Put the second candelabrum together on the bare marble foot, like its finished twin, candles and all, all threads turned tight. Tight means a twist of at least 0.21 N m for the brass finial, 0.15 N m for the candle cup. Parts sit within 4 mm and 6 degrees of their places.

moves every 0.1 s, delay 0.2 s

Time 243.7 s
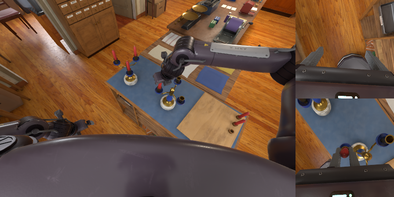C562 R517627349487592538595500532019e595546298 L405657288484595526586500551110e370536236

R501505499
R501503498500500500518
R501501498
hold
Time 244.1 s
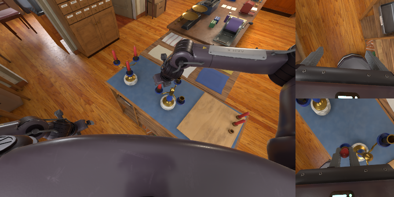C562 R517629349487591538595500532019e594547299 L405657288484595526586500551110e370536236

hold
hold
hold
hold
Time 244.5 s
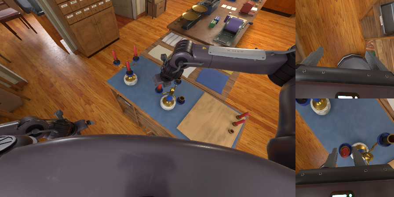C562 R517629349487592538595500532037e594548299 L405657288484595526586500551110e370536236

hold
R502489495
R504479491500500500503
R507474487
R511474486501501500500
R521479484501504501500
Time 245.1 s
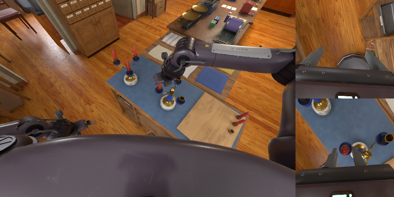C562 R518625347487592538595500532037e596546298 L405657288484595526586500551110e370536236

R533486482501507501500
R547499483501510501500e533499471
R556510484501512501500
R561518485501514500500
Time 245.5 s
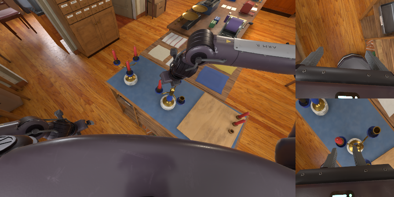C562 R527616340489591540596500527040e605542291 L405657288484595526586500551110e370536236

R563522486500515500500
R563521487499515500500
R563519487499516500500
R563518486498517500500
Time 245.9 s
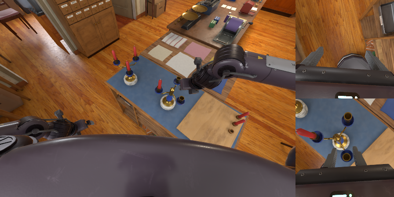C562 R549621335496590543600501509040e620546273 L404657288484595526586500551110e370536236

R564517484497517499500
R564516482497517499500
R563515480497517500500
R561515477498517499500
